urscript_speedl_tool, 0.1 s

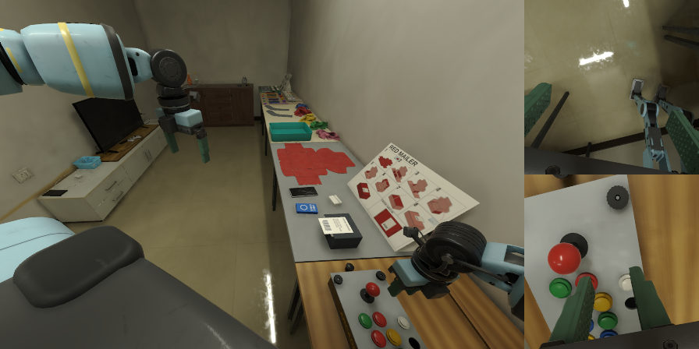R 361 510 188, 0 100 1, 100 0 8, 34. L -208 246 440, 0 100 1, 89 0 -45, 110. Base. Camera 654, 0 59 81, 100 0 0

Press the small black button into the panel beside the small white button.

speedl(in_tool([0.208, -0.065, -0.002, -0.01, -0.03, -0.05]), a=5) # right
rq_move(175) # right
speedl(in_tool([0.000, 0.000, 0.000, 0.00, 0.00, 0.00]), a=5) # left
rq_move(0) # left
set_base([0.000, 0.000, 0.00])
